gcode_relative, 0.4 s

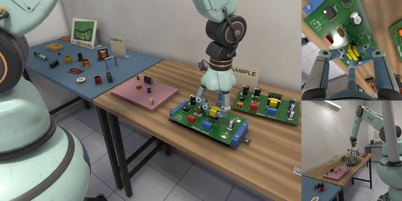R 455 -142 75, 1 1 -100, 66 -75 0, 24, tips 0 -19 146, 19 11 146, -17 10 145. Base. Camera -7 -439 467, 49 67 -55, 78 -62 -6

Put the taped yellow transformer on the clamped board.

G91 G1 X-0.1 Y-0.4 Z-7.4 A0.0 B0.0 C0.0 S9.5
